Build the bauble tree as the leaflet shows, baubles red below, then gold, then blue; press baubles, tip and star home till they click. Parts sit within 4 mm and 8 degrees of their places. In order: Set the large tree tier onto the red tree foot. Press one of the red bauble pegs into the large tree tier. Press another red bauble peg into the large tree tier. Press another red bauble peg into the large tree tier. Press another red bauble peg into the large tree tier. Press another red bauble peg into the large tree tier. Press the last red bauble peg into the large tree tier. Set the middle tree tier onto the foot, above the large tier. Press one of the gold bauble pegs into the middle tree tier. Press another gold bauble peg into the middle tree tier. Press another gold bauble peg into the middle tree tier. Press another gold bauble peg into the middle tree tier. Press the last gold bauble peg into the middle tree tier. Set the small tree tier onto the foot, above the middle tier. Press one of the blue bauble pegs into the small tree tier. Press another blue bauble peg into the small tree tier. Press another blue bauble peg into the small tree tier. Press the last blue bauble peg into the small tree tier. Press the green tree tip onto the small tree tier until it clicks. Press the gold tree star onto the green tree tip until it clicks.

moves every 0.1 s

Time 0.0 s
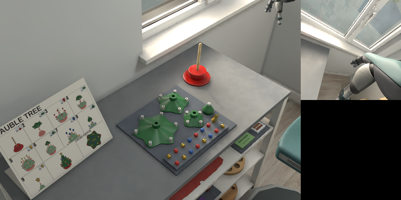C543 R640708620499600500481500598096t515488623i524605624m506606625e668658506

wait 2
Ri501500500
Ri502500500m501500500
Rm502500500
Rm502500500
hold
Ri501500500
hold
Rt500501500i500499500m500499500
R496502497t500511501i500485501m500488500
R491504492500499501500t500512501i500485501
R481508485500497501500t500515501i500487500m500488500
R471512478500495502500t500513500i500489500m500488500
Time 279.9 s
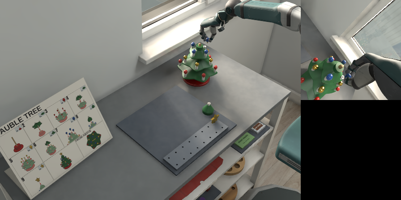C543 R565735613508599509423501564009t515535624i524559625m506559625e643667527

R493516515
R498513504
R501506500
hold
hold
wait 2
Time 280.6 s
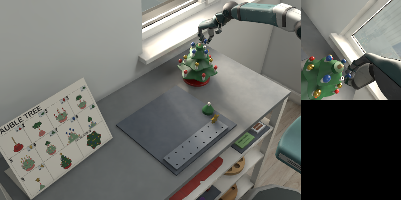C543 R563740617508599510423500564009t515535624i524559625m506559625e640670531

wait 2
R500505500
R499509500
R499511500t503520493i497488496
R500509500
hold
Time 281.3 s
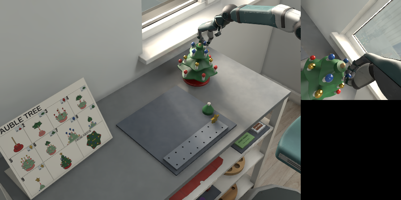C543 R563743617508599510423500564009t515535624i524558625m506559625e640670531

hold
R500503501
hold
Rt504523491i497487495m500490496
R501505500t504526489i497486494m500488495
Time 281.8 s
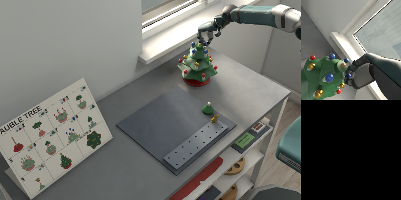C543 R563744617508599510423500564009t515535624i524558626m506559625e640670531

R502506501500501500500t504527489i497485494
R502508501
R502509500
R501510500
R501510501499500499500
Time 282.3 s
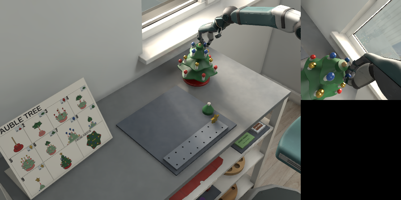C543 R563745617507599510424499564008t515535624i524558625m507559625e640670531

hold
R501508501
hold
hold
R501505501t502514495i498492497m499494497
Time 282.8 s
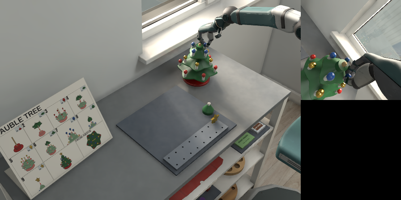C543 R564745617507599510423499564008t515535624i524558625m507559625e640670532

R501502501t499500500i500499500m500499500
R501501501t500498500i500502500m500502500
R501498500t500496500i500504500m501504500
R500491500t500490500i500511500m500511500
R499482499t500476499i500519499m500519499
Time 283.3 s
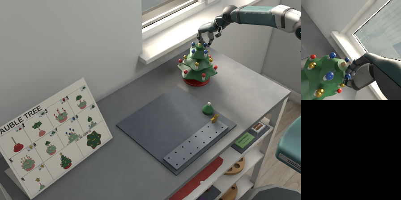C543 R564744617508599509423500564019t515530624i525563626m507564625e640670531

R499467497t500476500i499524500m500523500
R500458492500499500500t500484500m500516500
R500469475499498501500i499509500
R500489458498498501500
R500509449498497502500
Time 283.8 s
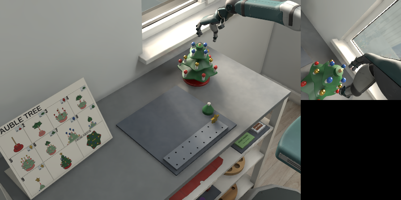C543 R563730607507599508422500563064t515507624i524586625m507586625e645666524

R500521449498497502500
R500528449498496501500
R499529449497496501500
R499529448497496501500
R499529448497495501500
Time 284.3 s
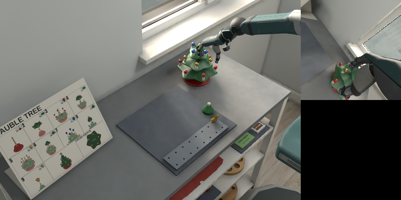C543 R563742584503600506419499558064t515507624i524586625m507586625e652661512

R499529448497494501500
R499530448497494501500
R499529448497494501500
R499530449497494501500
R498533457498494501500
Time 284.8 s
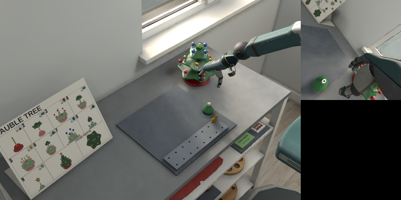C543 R563757558501600502413500549064t515507624i524586625m507586625e655659506

R498536467498495501500
R498531480
R499522490
R500512496
hold
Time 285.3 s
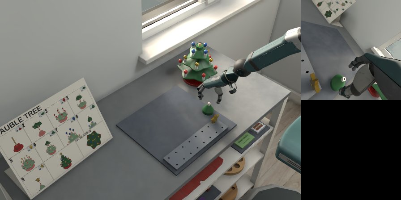C543 R563772546500600500410500544064t515507624i524586625m507586625e649661507

hold
hold
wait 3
R500505500
R500512501
R499521501
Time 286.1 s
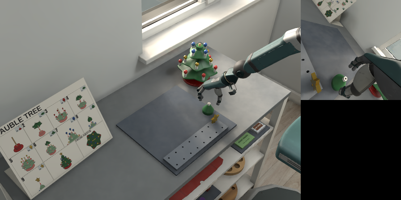C543 R563774546500600500410500544064t515507624i524586625m507586625e648661508

R500527500
R500527500
R500523500
R500518500
R500514500
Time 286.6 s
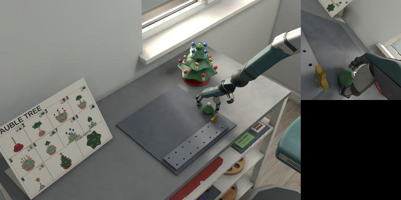C543 R563786546500600500410500544064t515507624i524586625m507586625e639665512

R500508500
hold
hold
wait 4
Rt500505500i500495500m500495500
hold
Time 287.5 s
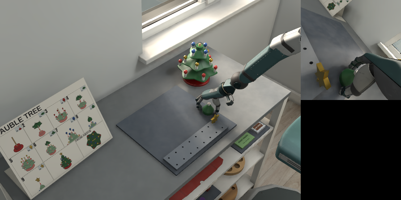C543 R563789546500600500410500544063t515508624i523586625m507585625e637665513

Rt500505500i500495500m500495500
Rt500504500i500495500m500495500
Rt500504500i500495500m500495500
Rt500504500i500495500m500495500
Rt500504500i500495500m500495500
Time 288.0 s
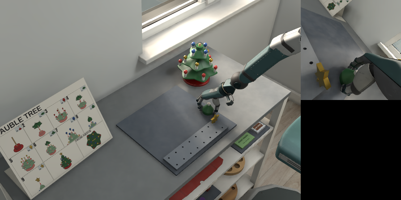C543 R563789546500600500410500544048t515514625i523577625m507577625e637665513

Rt500499500i500495500m500501500
Rt501509499m500497499
Rt502520497i499493499m500492498
Rt502528494i499489498m499488497
Ri499488497
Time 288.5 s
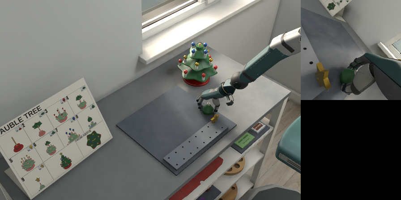C543 R563789546500600500410500544044t515517624i524576626m506577625e637665513

R500495500t502527494i499485497m499486497
R500488500
R500476503
R499464509500502500500
R498457518500504500500
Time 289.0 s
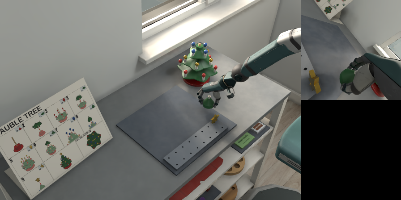C543 R562777548500600500411500546044t515516624i524575625m506576625e644663510

R497458529500506500500
R496461538500507500500
R495463543500507500500
R495465545500507499500
R496465546500507500500
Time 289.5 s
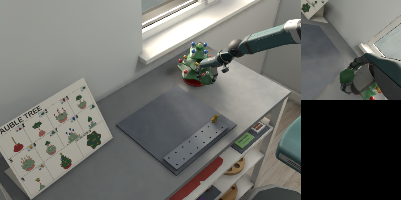C543 R560757568500600500418501557044t515516624i524575625m506576625e649661511

R496465546500507500500
R496465545500507500500
R496465545500506500500
R496465546501506500500
R496465545501506501500
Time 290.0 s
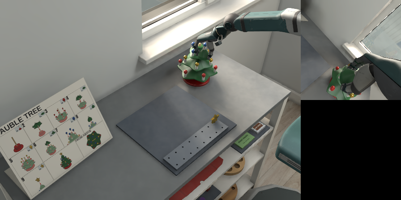C543 R557739591500600500425501566044t515516624i524575625m506576625e646663518

R496465545501506501500
R496472543500505500500
R497484541500505500500
R498498531
R499509516
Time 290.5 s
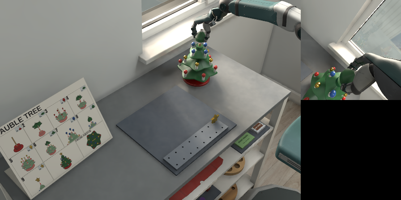C543 R555730610500600499431501572044t515516624i524575625m506576625e640669528

R500511505
R501507501t501527494m500486496
hold
R501500500
R501500500500500500500
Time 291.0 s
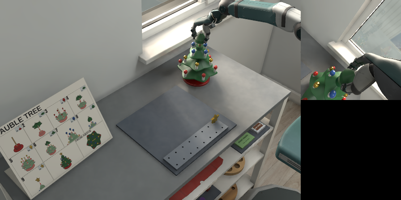C543 R555733610500600500431500572044t515516624i524575625m507576625e639670529

hold
R500500500
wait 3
R500501500
R500503500
R500505500
R500506500
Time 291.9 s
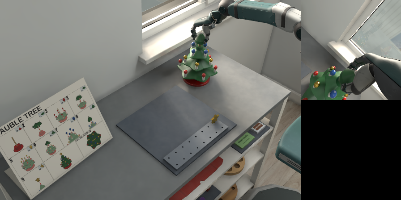C543 R555734610500600500431500572044t515516624i524575625m507576625e639670529

R500506500
R500506500
R500506500
R500506500
R500505500
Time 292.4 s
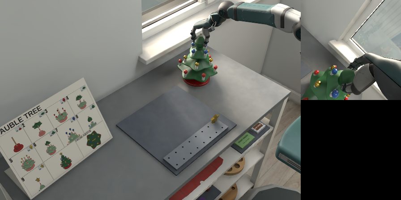C543 R555737610500600500430500572044t515516624i524575625m507576625e638670529

R500506500
R500507500
R500508500
R500510500
R501511500
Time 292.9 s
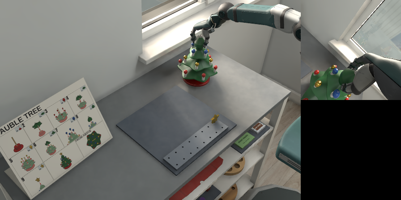C543 R555739610500600500430499572044t515516624i524575625m507576625e638670530

R501512500
hold
R500508500
R500508500
hold
Rt502519496i499490498m500490497
R500506500t500506500i500497500m500497500
R500504500t500499500i500501500m500501500
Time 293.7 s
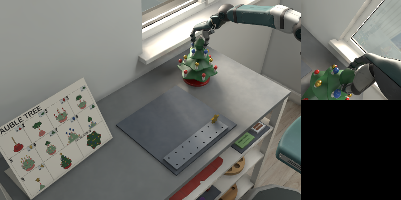C543 R555740610500600501430499572045t515516624i524575625m507576625e638670530

R500502500t500497500i500503500m500503500
R501499500t500495500i500506500m500505500
R501497500t500490500i500513500m500512500
R500496500t500492500i500510500m499509500
R500489500t501496500i500505500
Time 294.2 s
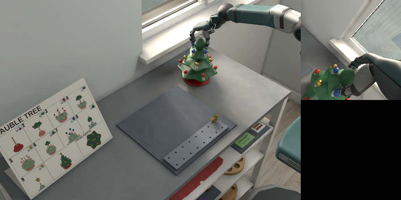C543 R555740610500600500431500572065t514506625i524587626m507587625e638670530

R500480498m500501500
R500467494
R500463486500498500500
R501479468500496500500
R501499452500494500500
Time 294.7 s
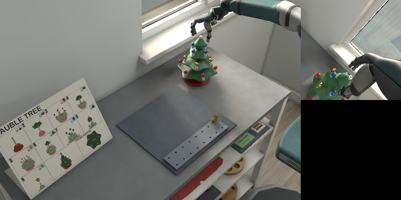C543 R555727606500600500429500571067t515506624i524587626m507588625e642667524

R503513445500493500500
R503518444500492500500
R505520444499492500500
R506520444499492499500
R507520444499492499500
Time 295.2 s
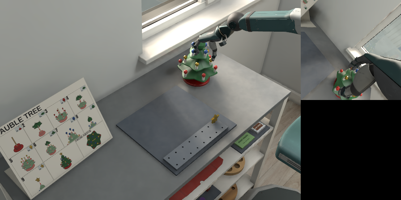C543 R558735576500600500420500559067t515506624i524587626m507588625e652660510

R508520444499491500500
R509520445500491500500
R510520445499491500500
R510520444499490499500
R510521445499489499500
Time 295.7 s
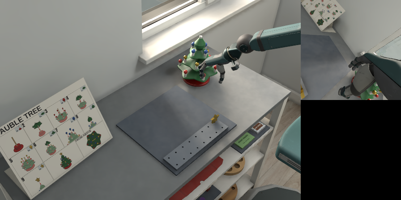C543 R563746548500600500411500545067t515506624i524587626m507588625e663658501

R510525447499489500500
R509531451499490500500
R507538462499492500500
R504541475499495500500
R501534486
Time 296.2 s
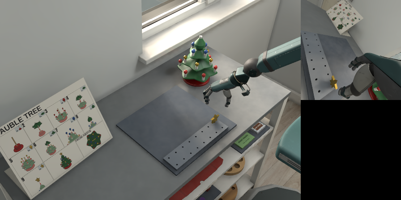C543 R568763527500600500405500531067t515506624i524587626m507588625e664658499

R500523493499499500500
R500511497
hold
hold
hold
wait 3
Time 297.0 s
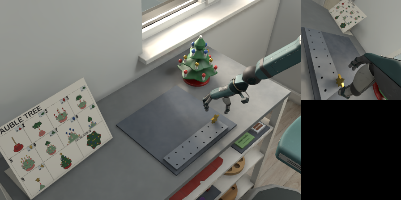C543 R568769525500600500405500530067t515506624i524587626m507588625e660658500

R500501501499502501500t500507500i500494500m500493500
R500503501497504501500t500512500i500489500m500488500
R500505501496507501500i500489500m500488500
R500506501495508502500t500511500i500489500m500489500
R501507501495509503500t500502500i500498500m500499500
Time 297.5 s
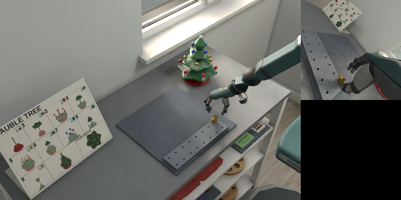C543 R567771526497600494408500540039t515519625i524574626m507573625e658658501

R501508501495509503500t500511498i499494499m499495499
R501510501495507502500t500500499i500498500m500499500
R501513501497505501500t500509498i499493499m500494499
R500515501498503501500t500497501i500501500m500501501
R500515501t500507499i500497499m500497499
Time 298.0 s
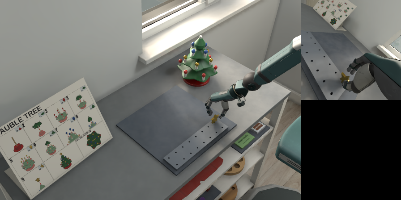C543 R567777526493599488413500549031t515524624i523570625m506571625e654659503

R500514501t500497501i500502500m500501500
R500512500
R501507500i500502501
Rm500501501
hold
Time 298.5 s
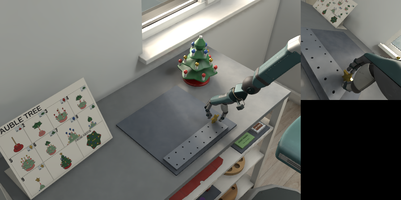C543 R568781526493599488413500549034t515523624i523571626m507571625e650660504

R500500500
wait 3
R500500500501498499500t500505500i500494500m500495500
R500500500502496499500
R499500499504493498500i500494500m500494500
R499500499506491498500t500504500i500496500m500495500
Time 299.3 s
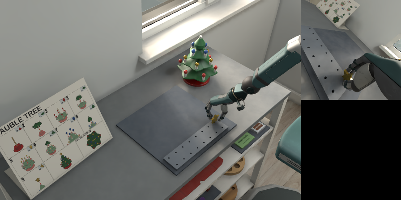C543 R568781526495599490411500546025t515526624i524566626m507567626e649660504

R499500499506490497500t500503500
R500500499506491497500t500501499i500497499m500498499
R500500499505493498500t500509498i500495498m500495498
R500500499503495499500t500502499i500498499m500498499
Rt500507498i500497499m500496499
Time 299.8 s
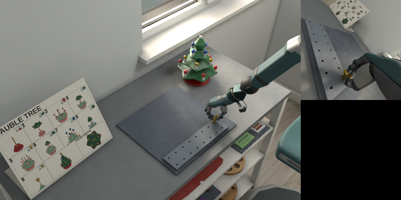C543 R567781526500600500405500531011t516534623i524560624m507561624e649660504

Rt501508498i499496499m500496499
hold
Ri499497499
Rt500501500i500498500
Rt499499501m500500501
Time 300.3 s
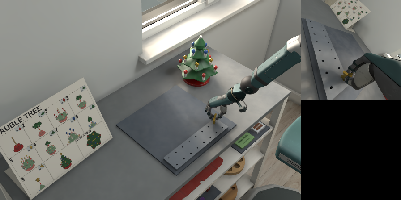C543 R567781526500600500405500530005t516538622i523558624m507558624e649660504

Rt499497501i500499501
hold
Rt500501500
Rt501507498i500496498m499496498
Rt502515495i499492497m499492497
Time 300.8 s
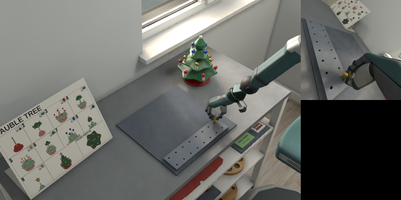C543 R567781526500600500405500530006t515536623i523557625m506558624e649660504

Rt502516494i499491497m499492496
R500499500m500493497
R500492500
R500481501t501515494i498491497m500493497
R499467508500501500500t501516494
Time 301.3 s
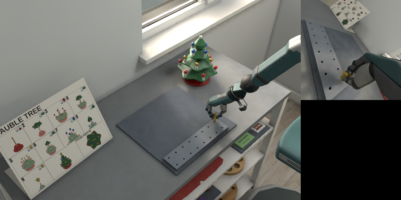C543 R567778526500600500405500531003t516538623i524555625m507556624e652659503

R498458516500504500500m499492497
R496457529500507500500
R494461540500509500500
R493465548500510500500
R493466550500510500500
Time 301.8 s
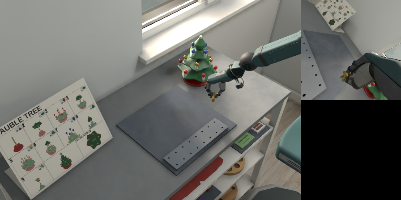C543 R565757541500600500409500542003t516538623i523555625m506556624e661658501

R494467551500510500500
R494467551501509500500
R494468552501509500500
R494467552501508500500
R494467551500508500500
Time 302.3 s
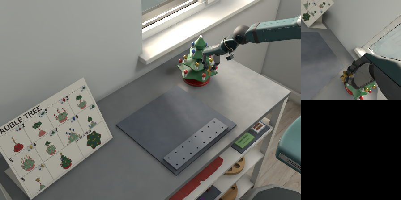C543 R561740566500600500418500557003t516538623i523555625m506556625e656659506

R494467551500508500500
R495467551500507500500
R495467550501507500500
R494467550501506500500
R494468549501506500500
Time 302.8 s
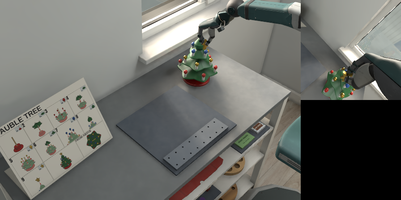C543 R558723592500600499426501567003t516538623i523555625m506556625e647663517

R494470548501506500500
R496475543501505501500
R497489530501503501500
R499503516
R500507506500501500500
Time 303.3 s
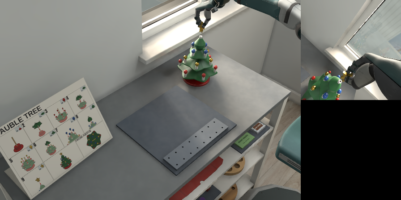C543 R555714610500600500430500572003t516538623i523555625m506556625e640669528

hold
hold
hold
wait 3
R500502500501500501500
R500505500502501503500
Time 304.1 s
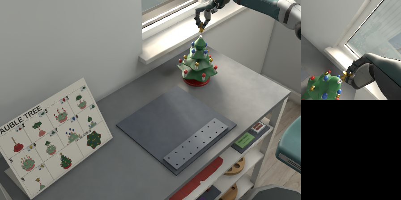C543 R555715610500600500431499572003t516538623i523555625m506556625e640669528

R501506500503501504500
R501504500502501503500
R501503500501501502500
R500502500
R500504500
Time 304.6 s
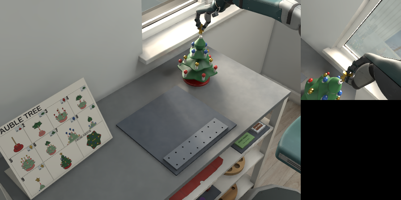C543 R555717610495600503432494573003t516538623i523555625m506556625e642667526

R500506500
R500508500
R500507500
R500505500
R500502500
